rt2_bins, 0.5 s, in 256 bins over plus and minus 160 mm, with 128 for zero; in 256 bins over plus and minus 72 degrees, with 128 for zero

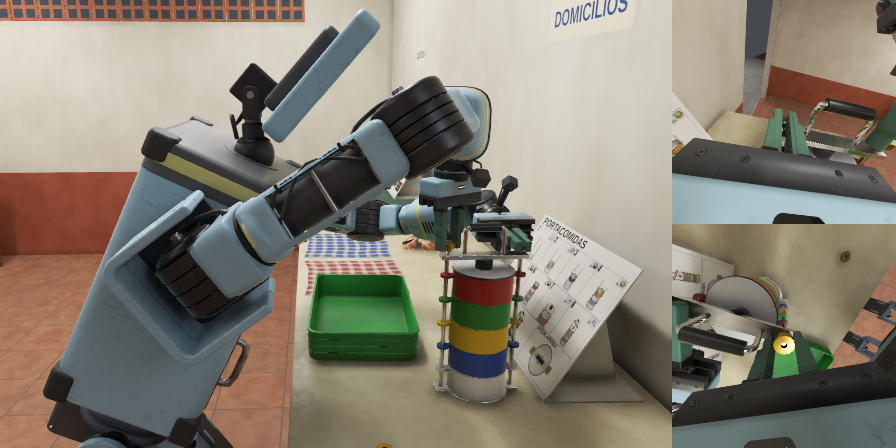R 457 -15 302, 0 0 -100, -86 -51 0, 27. L 595 -16 296, 0 -100 -8, -100 0 0, 7. Base. Camera 189 -928 580, 7 97 -25, 100 -7 0

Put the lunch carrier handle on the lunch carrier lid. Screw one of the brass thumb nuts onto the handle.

0 128 128 124 128 128 128 215 128 128 128 128 128 128 245 128 128 128
